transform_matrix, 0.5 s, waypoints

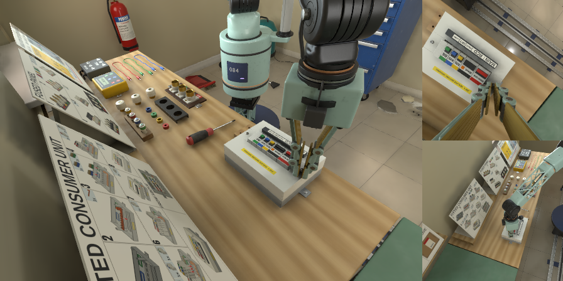R 872 462 93, 0 1 -100, -2 100 1, 7. Base. Camera 1275 465 534, -63 -39 -67, -44 89 -10
matrix: -1.000 -0.019 0.004 0.872 -0.019 1.000 0.007 0.462 -0.004 0.007 -1.000 0.093; gripper: 0.007
base: 0.000 0.000 0.000

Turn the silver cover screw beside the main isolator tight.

matrix: -0.972 0.233 -0.001 0.870 0.233 0.972 0.003 0.460 0.002 0.003 -1.000 0.093; gripper: 0.013
